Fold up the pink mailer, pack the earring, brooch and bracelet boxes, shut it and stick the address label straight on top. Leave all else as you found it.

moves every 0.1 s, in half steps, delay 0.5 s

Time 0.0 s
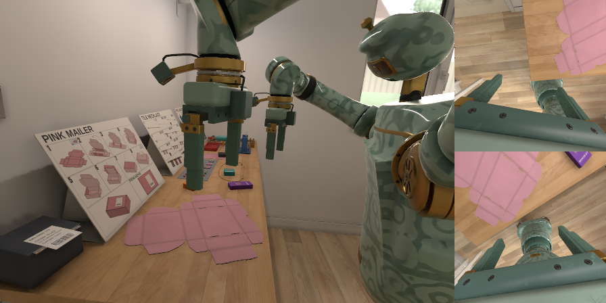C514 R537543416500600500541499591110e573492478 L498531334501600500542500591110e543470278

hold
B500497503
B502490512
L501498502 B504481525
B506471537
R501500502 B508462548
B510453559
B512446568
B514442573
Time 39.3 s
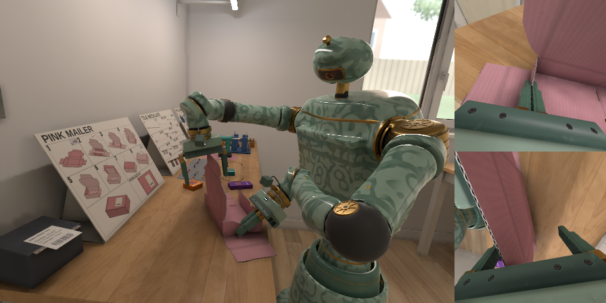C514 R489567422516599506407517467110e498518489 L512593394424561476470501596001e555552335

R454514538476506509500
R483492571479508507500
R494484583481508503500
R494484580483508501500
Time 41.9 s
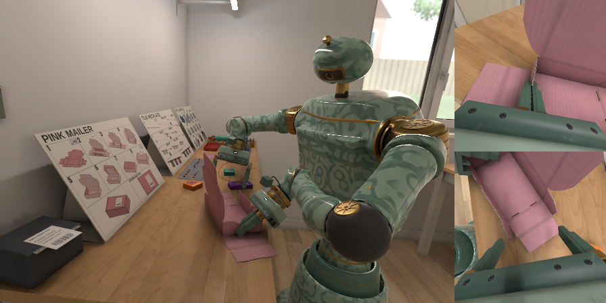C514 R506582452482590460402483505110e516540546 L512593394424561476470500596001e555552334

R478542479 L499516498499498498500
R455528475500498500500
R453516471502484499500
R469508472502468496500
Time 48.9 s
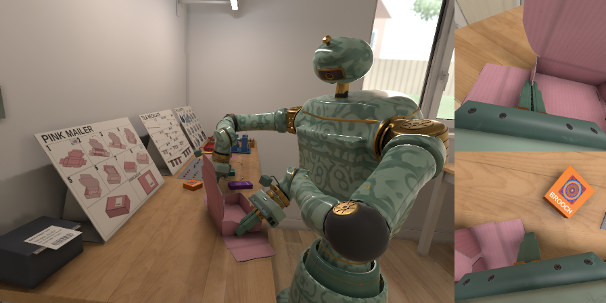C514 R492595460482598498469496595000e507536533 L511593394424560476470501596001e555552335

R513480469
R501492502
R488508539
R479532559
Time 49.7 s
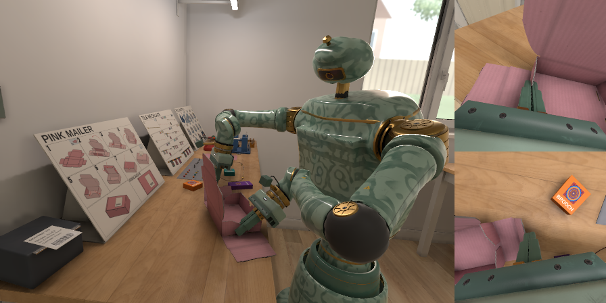C514 R493585456482598497469497595000e504530530 L511593394424560476470501595001e555553335

hold
hold
hold
hold
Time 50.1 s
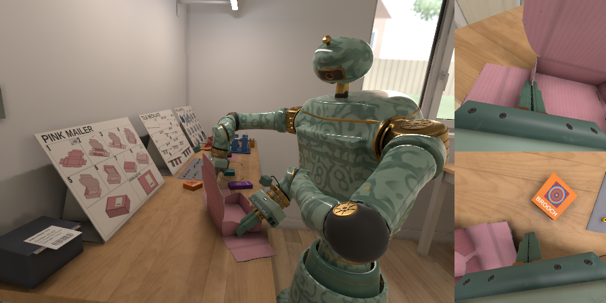C514 R490593466483598496468498595000e510535539 L511593394424560476470501595001e555553335

hold
hold
R500500500
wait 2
R499500498
R500500497500500500538
R502500490
R504498486
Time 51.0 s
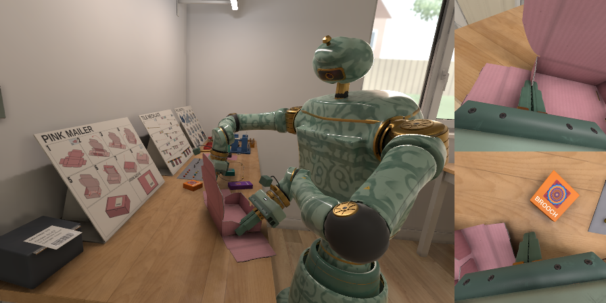C514 R490594466483598496469498595000e510536539 L511593394424560476470501595001e555553335

R506490482
R506482479
R506482479
R506488482
R506498479
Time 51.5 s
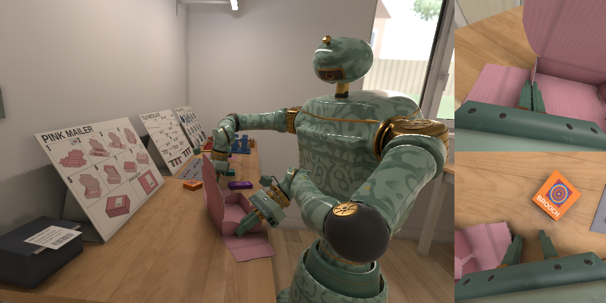C514 R490594465483598496468498595038e510536539 L511593394424560476470501595001e555553335

R508508475
R508518475
R506522479
R506528485
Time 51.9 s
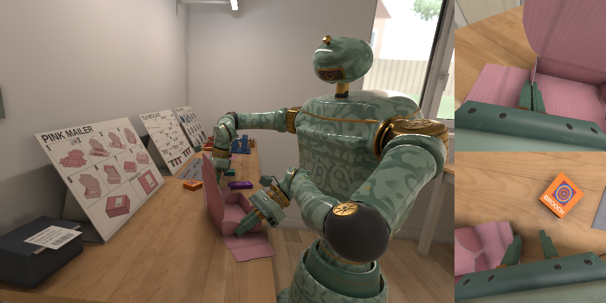C514 R491591462482598496469498595037e508534536 L511593394424560476470501595001e555552335

R504534486
R506534485
R506516479
R509500482494500499500
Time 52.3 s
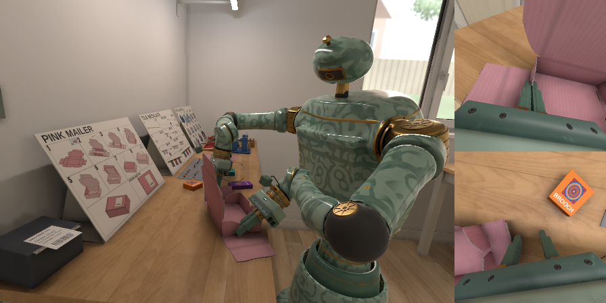C514 R493591457482598496468498595037e506534532 L511593394424560476470501595001e555553335

R511494488489498496500
R511486488479498494500
R512480483473496489500
R512482477466496487500
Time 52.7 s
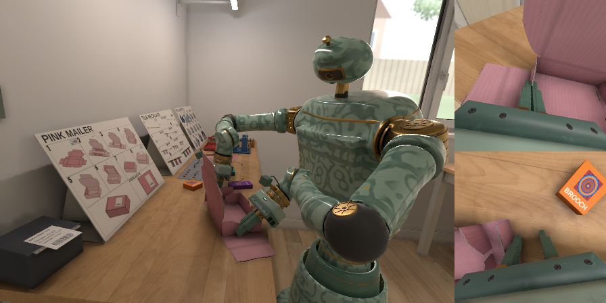C514 R494595455483598496469499595037e505536529 L511593394424560475470501595001e555553335

R514484473462494485500
R513488469459494485500
R516494463459492485500
R516500460460494486500
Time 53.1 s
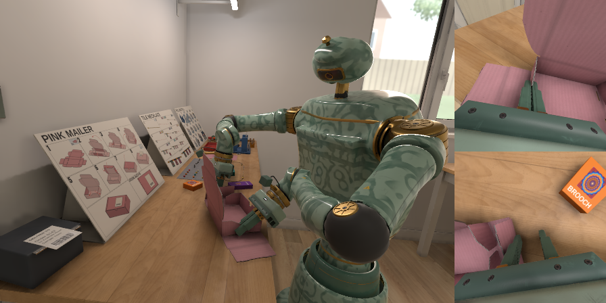C514 R495593454484598487468507595036e506537531 L511593394424560476471501596001e555552335

R509496467461496488500
R507496471465496490500
R506496476472498492500
R509480498471498490500
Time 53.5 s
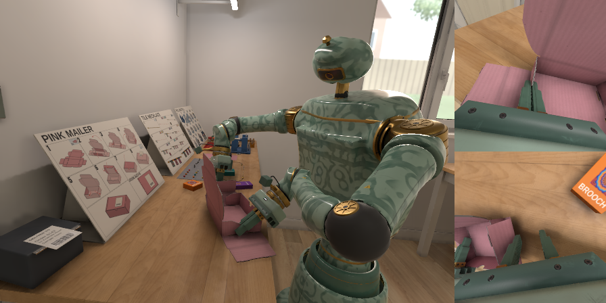C514 R496590449494592462468534588038e512539541 L511593394424560476471501596001e555552335

R508464516468496490500
R508468509476498494500
R507482484
R511492463
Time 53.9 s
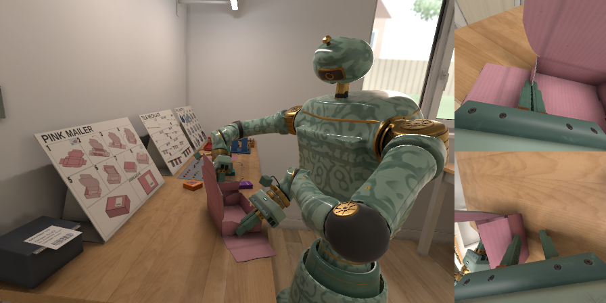C514 R499589442503580440469558575038e516545545 L511593394424560476471501596001e555552335

R514496457
R514498460
R512500464
R505500478
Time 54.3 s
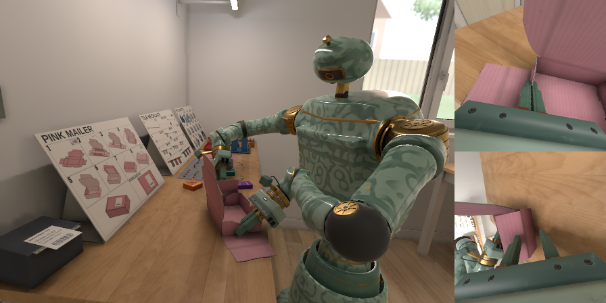C514 R501583443507568427472572564038e522545551 L511593394424560476471501596001e555552335

R502502490504500502500
R502506496524502506500
R504512492546504511500
R501514492557504518500
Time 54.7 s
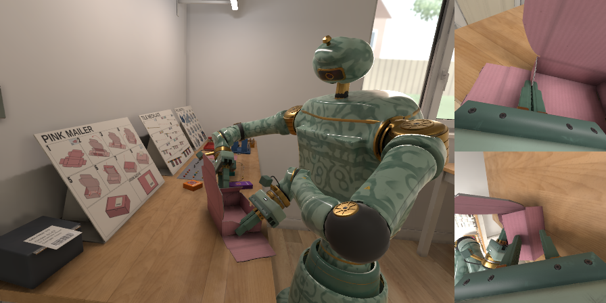C514 R503582435507568427472572564038e518547546 L511593394424560476471501596001e555552335

R501516494558504520500
R497518500552506516500
R497518503548506514500
R497518505543504514500
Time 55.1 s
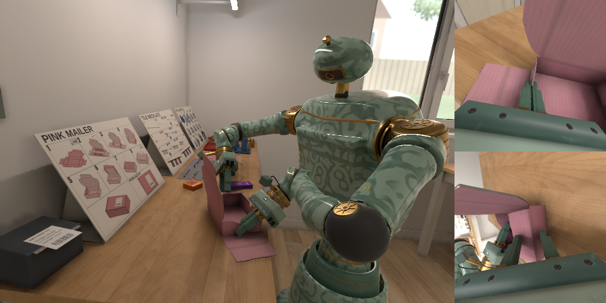C514 R504583433506572431471567568038e514547541 L511593394424560476471501596001e555552335

R496518508536502512500
R495512507521502506500
hold
hold
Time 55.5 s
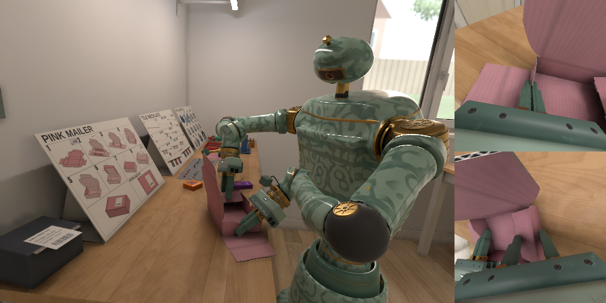C514 R504586432492594468467528590038e503539524 L511593394424560476471501596001e555552335

hold
R486504499495502528476
R472504497488502554500
R468504496485502567500
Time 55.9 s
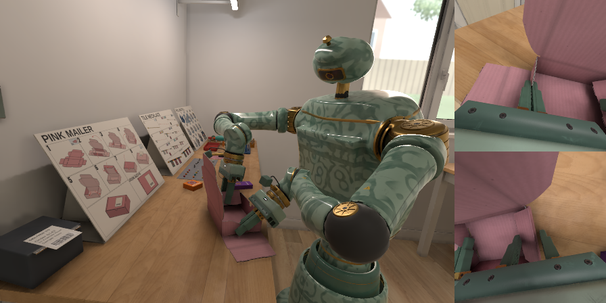C514 R503589433486598487468507594038e499532512 L511593394424560476471501596001e555553335

R461504494484504568500
R462504495484504568500
R466502497486502564500
R479500497490500542500
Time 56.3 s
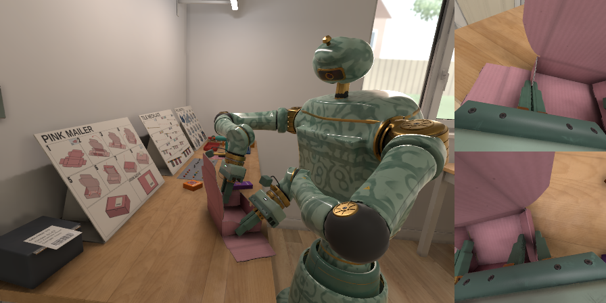C514 R502589433479597486468506594021e499532512 L511593394424560476471501596001e555553335

hold
hold
hold
R498502501500502500497
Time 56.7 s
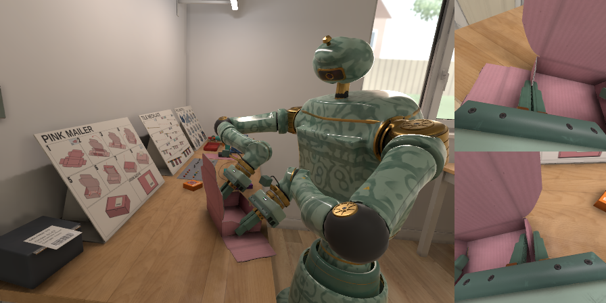C514 R495590432433571476468501595015e499538509 L511593394424560475470501595001e555553335

hold
R496502501500500500497
hold
R497502503502500499497
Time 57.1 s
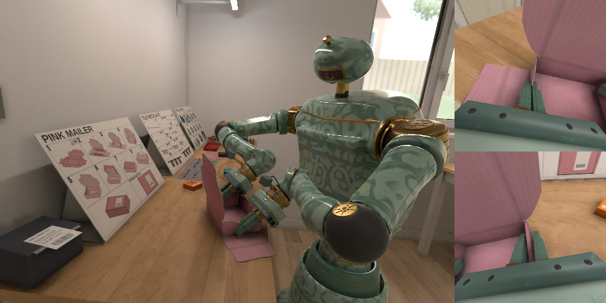C514 R493589432425561474467500595014e500542508 L511593394424560475470501595001e555553335

hold
hold
hold
R497504503
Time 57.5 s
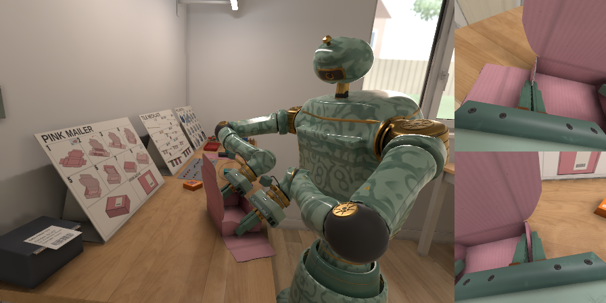C514 R493589432425560474467500595009e500542508 L511593394424560475470501595001e555553335

R497514503500500500508
R494522502
R494532502
R497534503
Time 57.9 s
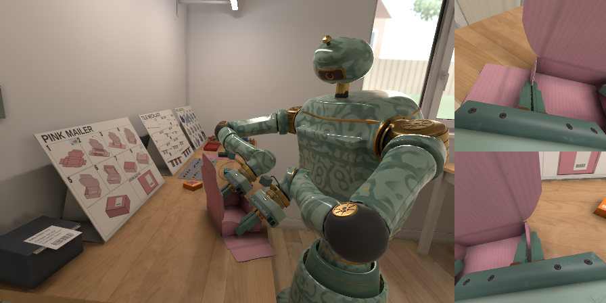C514 R493590432425560474468500595006e500542508 L511593394424560475470501595001e555553335

hold
hold
R494524502
hold
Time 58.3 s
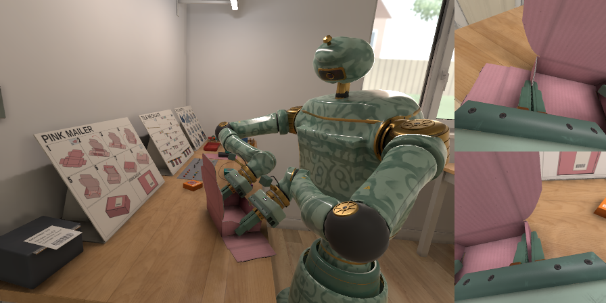C514 R493590432424560474467500595006e500543508 L511593394424560475470501595001e555553335

hold
R494518502498500504490 L503512497502500499539
R497512503 L505508496
R497510503 L506504492502500499500
L506498495
L503482497
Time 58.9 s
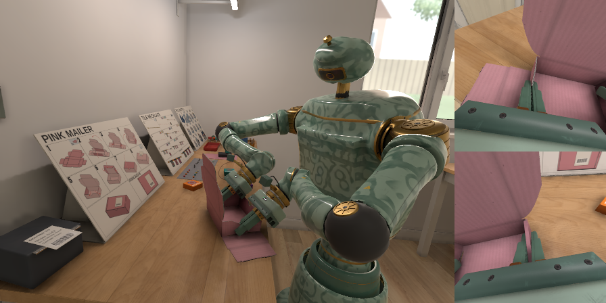C514 R493592432426562475468500595006e500543508 L511593394424560475470501595001e555553335

L500468497503500497500e496478493
L503462497507500484500e494462489
L507462499510500471500e493450485
L510462500512500464500
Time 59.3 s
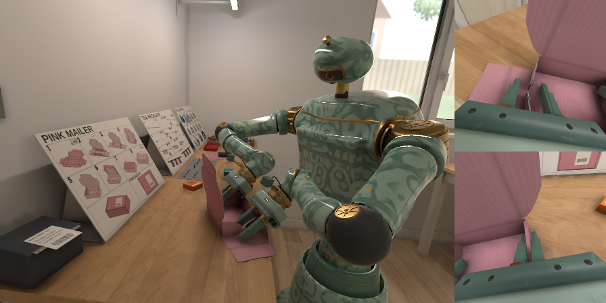C514 R493592432426562474468500595006e500544508 L512593393424560476470501595040e555553334

L512466493512500461500
L521480459514500460500
L528496425514500460500
R497510500501500504500 L530516405512500459500
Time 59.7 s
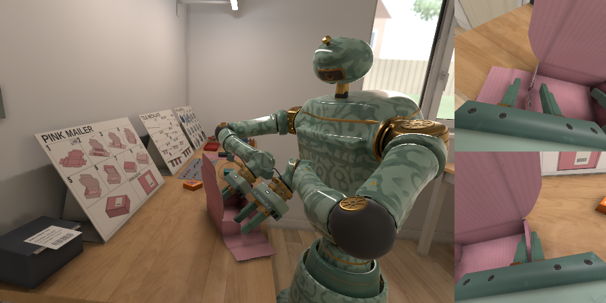C514 R493592432426562474468501595006e500544509 L513586393429567478470500595040e555549333

L527530405511500460500
L524542407511500460500
L522546414509498461500
L512532446505498475500
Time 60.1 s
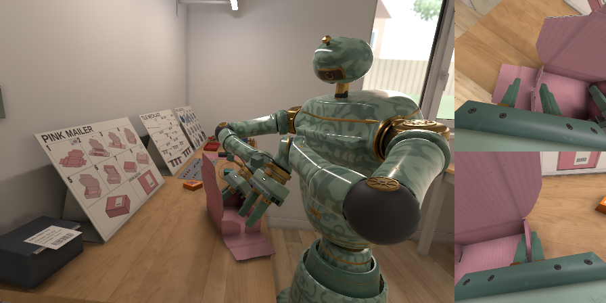C514 R493592432426562474468501595006e500544508 L517581387450585484470500595040e557539327

L505514481502500490500
hold
hold
L492514512500500500460
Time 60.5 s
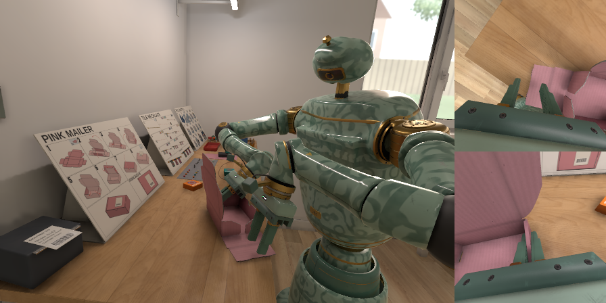C514 R493592432426562475468500595006e500544508 L522586370473596491470501595040e575538314

L486528524500502500500
L490530519e484530516
L496522508e496522508
L500512500
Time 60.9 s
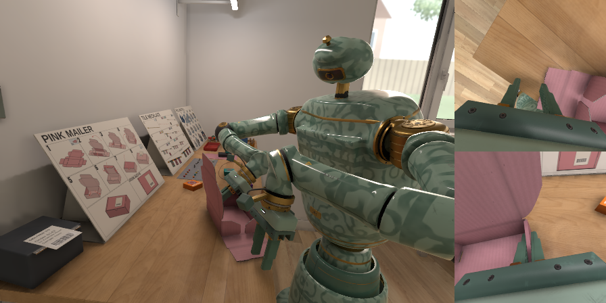C514 R493592432426562475468500595006e500544508 L523590363484599493470501595040e580539312

hold
hold
L496506511
L492504522
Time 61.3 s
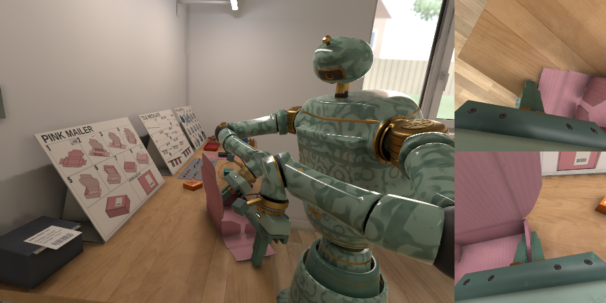C514 R493592432426562475468500595006e500544508 L522594366484599494471502596000e577542314

L492504522
hold
R497510500
hold
hold
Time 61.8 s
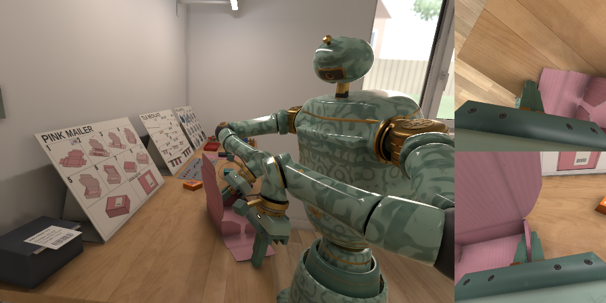C514 R493592432426562475468500595006e500543508 L522595366484598493470501596000e577543314

L497500505
L498494504
L498482507
L496472511
L495466519
L493464526
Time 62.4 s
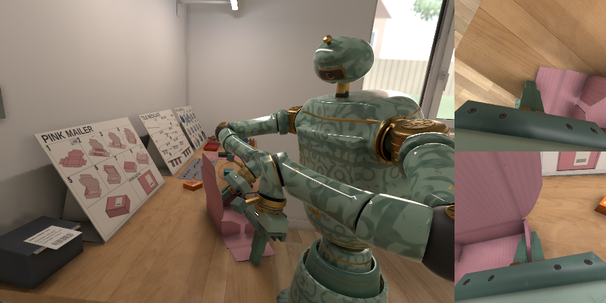C514 R493592432426562475468500595006e500543508 L521595368484598492470503595000e575543315

L491470533
L491478530
L500492497
L512506459
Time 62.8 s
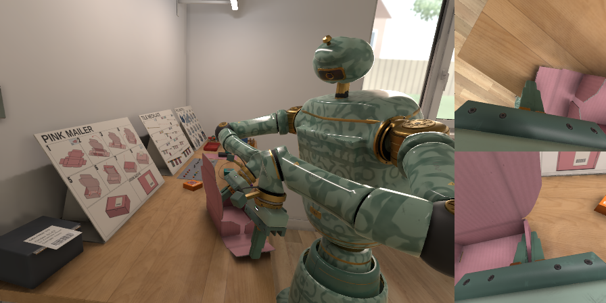C514 R493592432426562475468500595006e500544508 L521592369484598493470502595000e574541315

L520530439
L517548445
L509546467
L503528487
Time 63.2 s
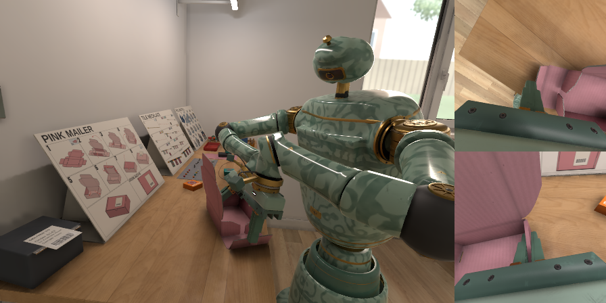C514 R493592432426562475468500595006e500543508 L519585374484598493471502596000e569537317

L500512500
hold
L500502500
hold
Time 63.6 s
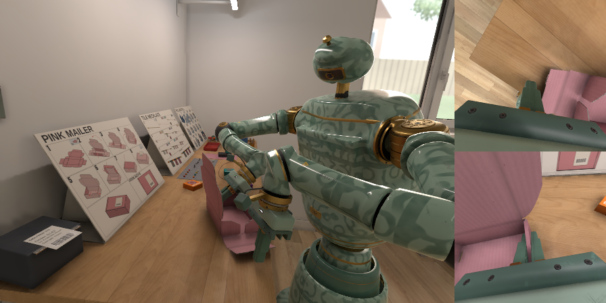C514 R493592432426562475468500595006e500543509 L522591364484599494471501596000e579540313

R497510500498500504510 L498500501500500500538
R497510500498500504504 L496498508
L494498515
L493490519
L493482519
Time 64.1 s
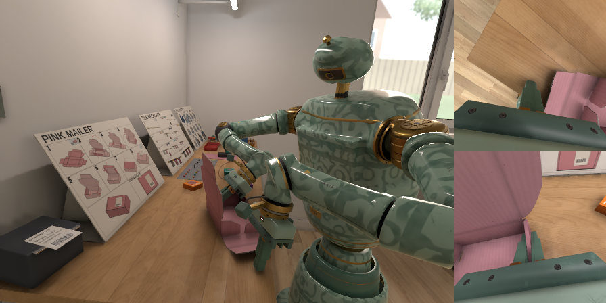C514 R493592432426562475468500595006e500543508 L523594362484598494471501596000e581542312

L493480519
L495488519
L494498521
L492508525
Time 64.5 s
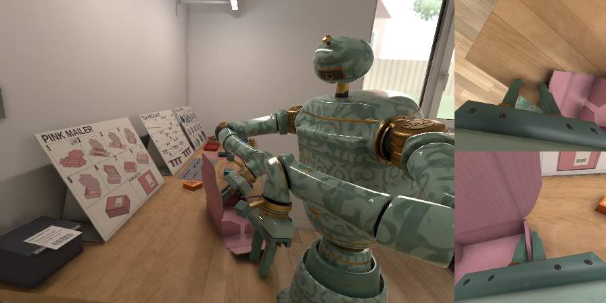C514 R493592432426562475468500595010e500543509 L523594363484598494471501596038e579542313

L492518528
L491524523
L496526517
L496532514
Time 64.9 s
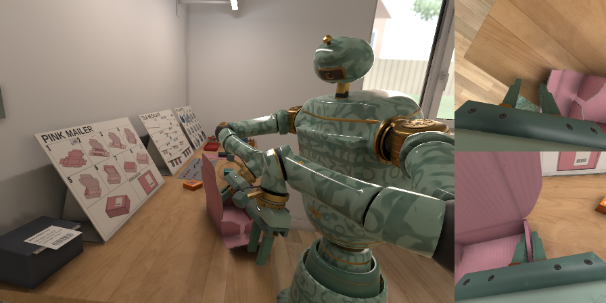C514 R493592432426562475468500595010e500543508 L521590367484598493470502596037e576540314

L493526516
L493504519
L498500520504500502500
L501492517511502504500
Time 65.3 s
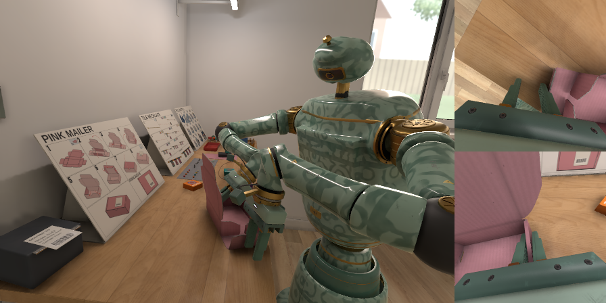C514 R493592432426562475468500595010e500543509 L520591371483598494471501596037e572541316

L502486514521502506500e528514487
L500482516528502508500
L498482520533504509500
L496482524536506512500
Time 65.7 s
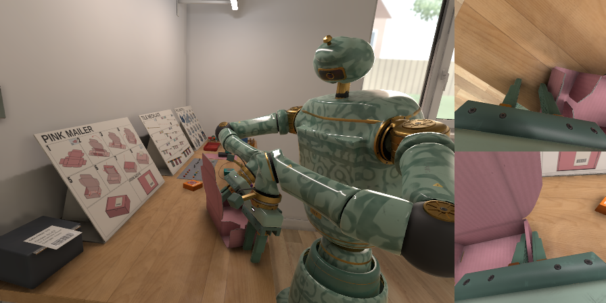C514 R493592432426562475468500595010e500543509 L519595374484598493471501596037e570543318

L493486529539506512500
L493492532541506512500
L490494532540506514500
L489494530537504513500
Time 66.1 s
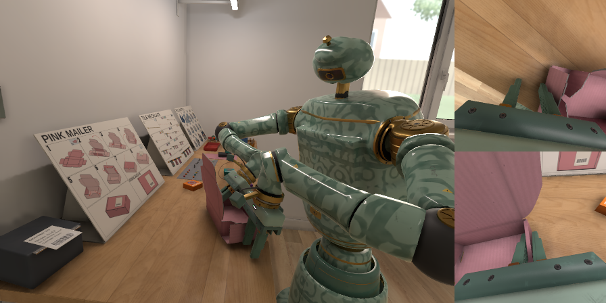C514 R493592432426562474467500595010e500543509 L519593376480598505471489595037e574545316

L487496529533504512500
L491496523529502510500
L505480506529502510500
L516464492530504511500
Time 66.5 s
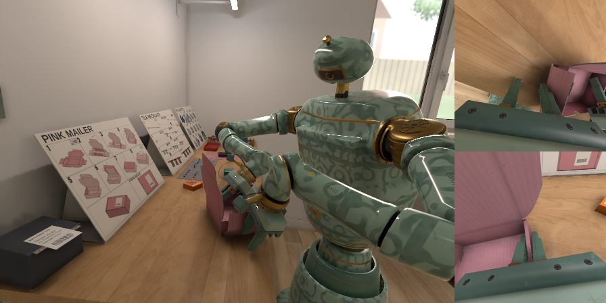C514 R493592432426562474467500595010e500543509 L518590380474592528475466591038e584549313

L512466498522502508500
L498482517
L488492536
L486496543
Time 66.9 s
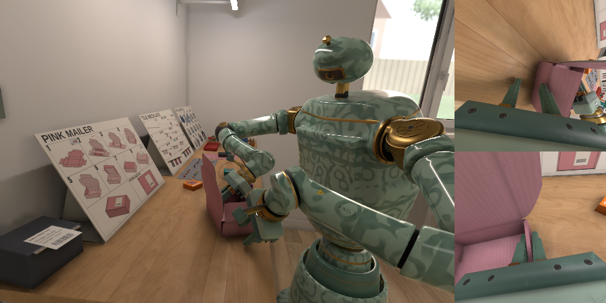C514 R493592432426562475468500595010e500543509 L516589387467579552482440578038e590553312

L486498543
L489500537
L492500522
L496502508497500500500
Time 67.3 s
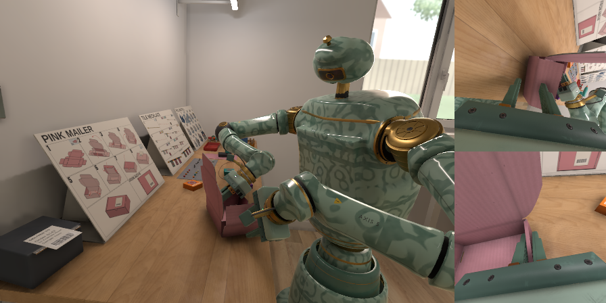C514 R493592432426562474468500595010e500543509 L518583388464568564486428568038e596552311

L498506504478498492500
L498512507456496485500
L496514508445496481500
L497516505445494481500
